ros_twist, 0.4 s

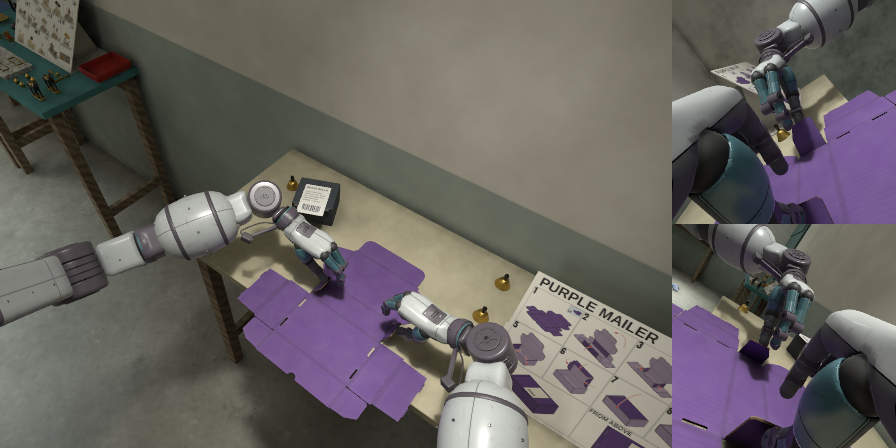R 738 -129 873, 8 47 -88, 11 87 48, 20, tips 22 29 153, 23 86 154, 8 54 93. L 730 59 876, 7 -47 -88, -13 87 -47, 20, tips 21 -30 154, 22 -86 155, 8 -54 93. Base. Camera 224 -346 1809, 52 41 -75, 64 -76 3

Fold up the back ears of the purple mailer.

right_twist: {linear: {x: -0.005, y: 0.077, z: -0.041}, angular: {x: -0.01, y: 0.01, z: 0.15}}
right_gripper: {position: 0.019}
right_thumb: {thumb_x: -0.001, thumb_y: 0.003, thumb_z: 0.000}
right_index: {index_x: 0.000, index_y: 0.000, index_z: 0.000}
right_middle: {middle_x: 0.000, middle_y: 0.000, middle_z: 0.000}
left_twist: {linear: {x: 0.000, y: -0.077, z: -0.040}, angular: {x: 0.01, y: 0.00, z: -0.07}}
left_gripper: {position: 0.018}
left_thumb: {thumb_x: -0.003, thumb_y: -0.002, thumb_z: -0.001}
left_index: {index_x: 0.000, index_y: 0.000, index_z: 0.000}
left_middle: {middle_x: 0.000, middle_y: 0.000, middle_z: 0.000}
cmd_vel: {linear: {x: 0.000, y: 0.000}, angular: {z: 0.000}}
